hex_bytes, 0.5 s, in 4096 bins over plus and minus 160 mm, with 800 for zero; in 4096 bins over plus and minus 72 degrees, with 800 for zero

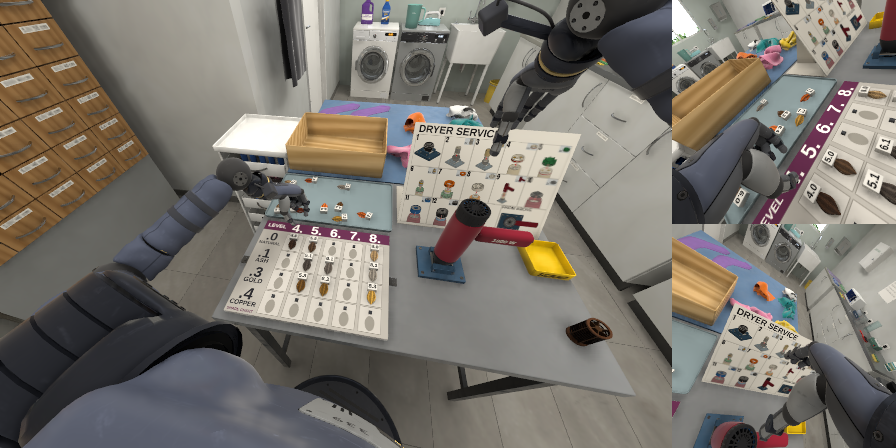R 306 208 407, 0 100 0, 46 0 89, 96, tips 15 -12 123, 21 106 124, 4 106 125, -13 107 122, -28 104 102. L -108 487 454, 20 97 -15, -67 3 -74, 19, tips 15 -23 125, 15 -70 126, 6 -44 74, -10 -40 66, -22 -39 60. Base. Head 27 49. Camera 549, 0 75 66, 100 0 0

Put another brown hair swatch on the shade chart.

8008008008008008000008008008008008008008008008008008008008008008004CB68475E8F78C7491CCF800800800800800800800800800800800800800800800800800800800800
